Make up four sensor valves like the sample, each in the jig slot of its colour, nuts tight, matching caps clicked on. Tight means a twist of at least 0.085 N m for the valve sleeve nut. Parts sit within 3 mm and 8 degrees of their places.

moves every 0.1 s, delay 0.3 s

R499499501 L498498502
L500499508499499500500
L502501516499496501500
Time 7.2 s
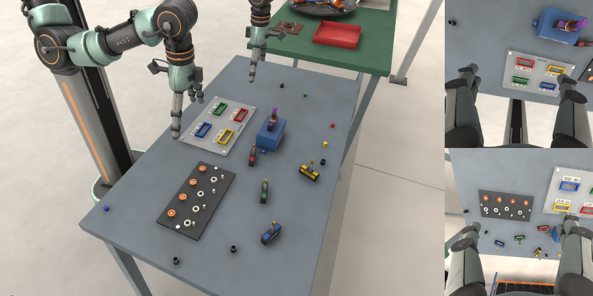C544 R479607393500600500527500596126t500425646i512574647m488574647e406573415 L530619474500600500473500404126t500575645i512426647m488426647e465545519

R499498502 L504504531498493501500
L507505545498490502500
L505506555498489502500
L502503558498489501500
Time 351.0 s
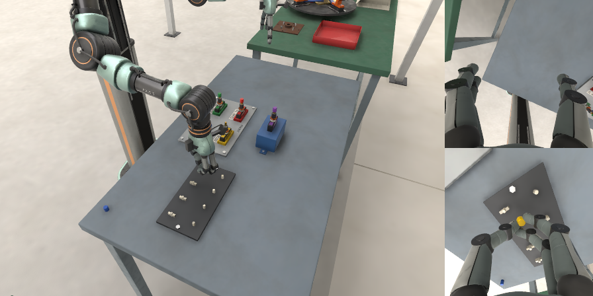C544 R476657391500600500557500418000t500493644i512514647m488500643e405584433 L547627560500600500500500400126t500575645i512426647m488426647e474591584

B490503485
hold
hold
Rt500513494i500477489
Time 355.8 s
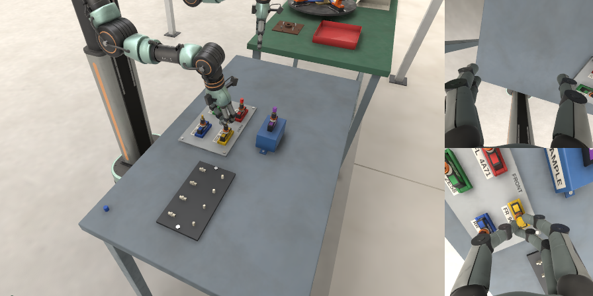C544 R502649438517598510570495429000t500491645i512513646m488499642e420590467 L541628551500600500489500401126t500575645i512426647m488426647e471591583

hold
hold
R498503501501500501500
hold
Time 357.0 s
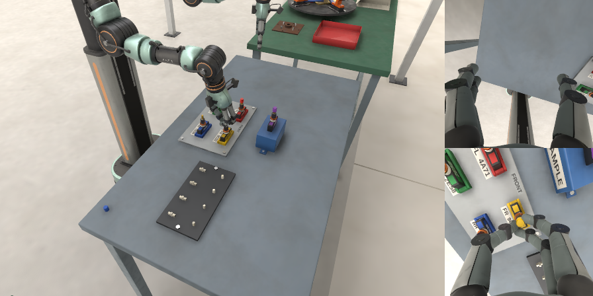C544 R502650438516598512570497429000t500491645i512512646m488498642e421589465 L541628551500600500489500401126t500575645i512426647m488426647e471591583

hold
hold
hold
hold
R499503501501500501500
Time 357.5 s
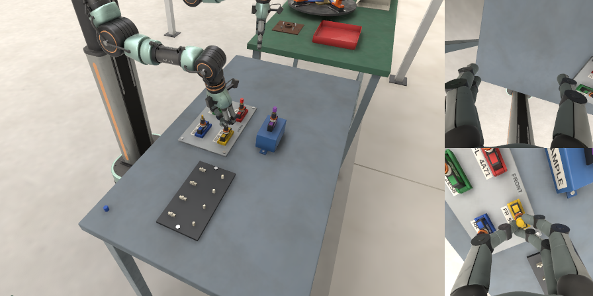C544 R502650438516598512570497428000t500491645i512512645m488498642e421589465 L541628551500600500489500401126t500575645i512426647m488426647e471591583

hold
R498503501500500501500
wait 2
R498502501
R498501501t500511496i500483493m500496498
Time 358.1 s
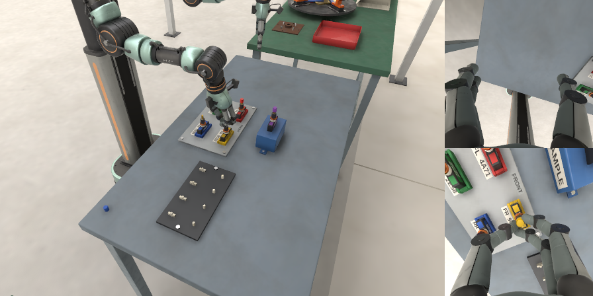C544 R502650438516598513570498428000t500491645i512512645m488498642e421589465 L541628551500600500489500401126t500575645i512426647m488426647e471591583

R499501501t500504499i500494498m500499499
Rt500499500i500501500m500501500
Rt500498499i500502500m500502500
Rt500497500i500503500m500503500
R499499501t500496500i500503500m500505500
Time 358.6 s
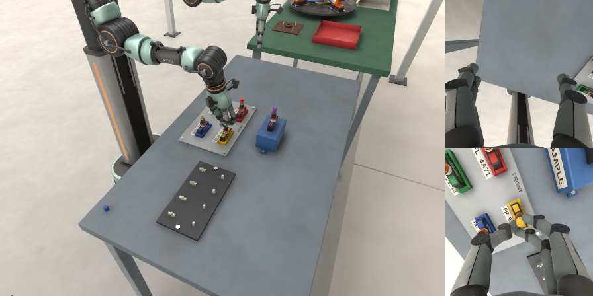C544 R502650438515598513570498428000t500490645i512514646m488499643e421589465 L541628551500600500489500401126t500575645i512426647m488426647e471591583

Rt500493500i500506500m500513502
Ri500504500m500513503
Rt500496500i500500501m500511503
Rm500507502
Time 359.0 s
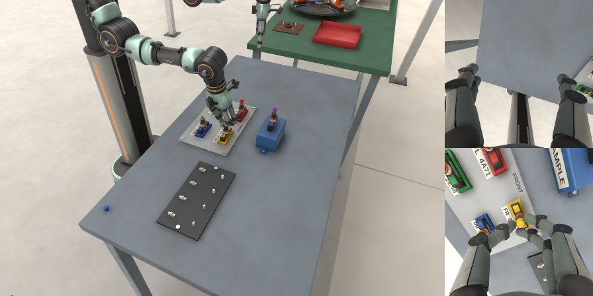C544 R502650438515598513570499428009t500485645i512517646m488505643e421589465 L541628551500600500489500401126t500575645i512426647m488426647e471591583

hold
Ri500499500m500502501
R499497500m500502501
R498491500
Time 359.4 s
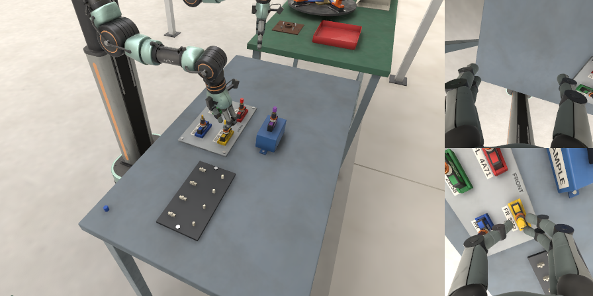C544 R502650438515598513570499428018t500481645i512518647m488516646e421589465 L541628551500600500489500401126t500575645i512426647m488426647e471591583

R497485499
R490483493500501501500
R481485486499503501500
R468494474499505501500
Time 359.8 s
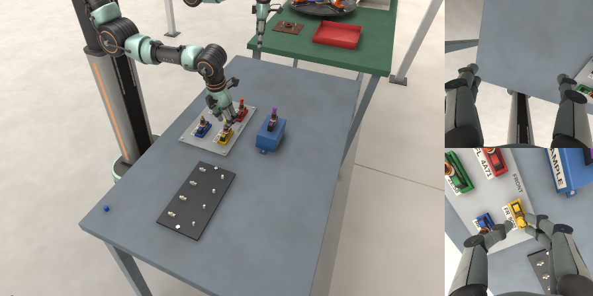C544 R501647437515598513570499428019t500481645i512518647m488518647e421589465 L541628551500600500489500401126t500575645i512426647m488426647e471591583

R456503464499506502500
R450508459498506503500
R447510457498505503500
R447510456498505503500
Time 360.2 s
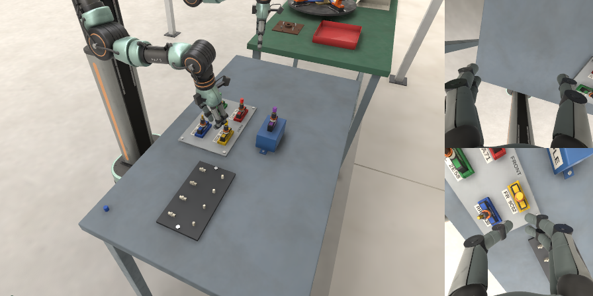C544 R489644427514599510565499424019t500481645i512518647m488518647e410590458 L541628551500600500489500401126t500575645i512426647m488426647e471591583

R448509457498505503500
R446509457498506503500
R447510457498507503500
R447510457498509503500
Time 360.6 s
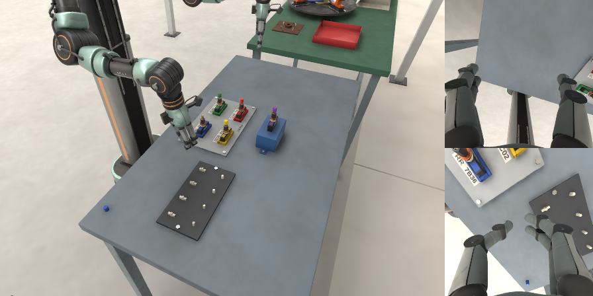C544 R466649407510599506559499419019t500481645i512518647m488518647e392587444 L541628551500600500489500401126t500575645i512426647m488426647e471591583

R448509457498510503500
R447509457499512503500
R449509458499514503500
R450508459498517503500
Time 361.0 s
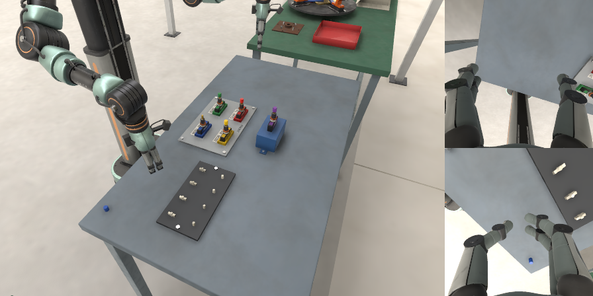C544 R443653387506600503548500412019t500481645i512518647m488518647e378579434 L541628551500600500489500401126t500575645i512426647m488426647e471591583

R454507463498517503500
R466505474499514503500
R479503484500509502500
R490500493499504501500
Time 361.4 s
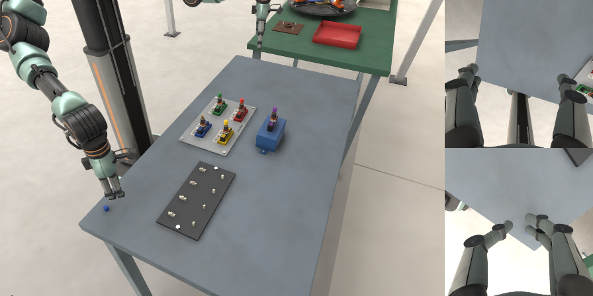C544 R424657371502600501529500404019t500481645i512518647m488518647e373573428 L541628551500600500489500401126t500575645i512426647m488426647e471591583

hold
hold
R500499502500500500500
hold
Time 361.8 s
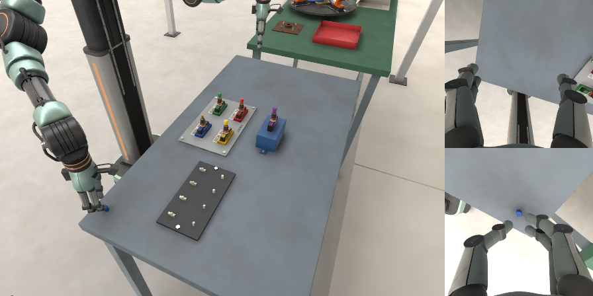C544 R416659364500600500518500402019t500481645i512518647m488518647e374570426 L541628551500600500489500401126t500575645i512426647m488426647e471591583

hold
hold
hold
hold
hold
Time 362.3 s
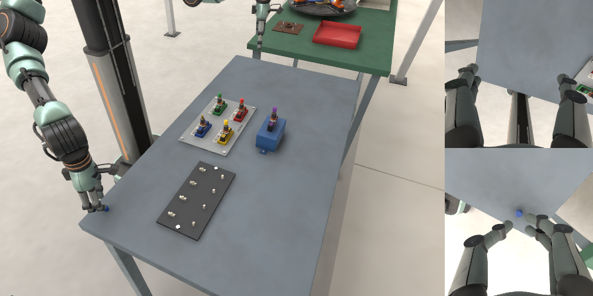C544 R416659365500600500518500402019t500481645i512518647m488518647e374571426 L541628551500600500489500401126t500575645i512426647m488426647e471591583

R500498502
hold
R499498501
hold
R499499501
R500503501
R500508501
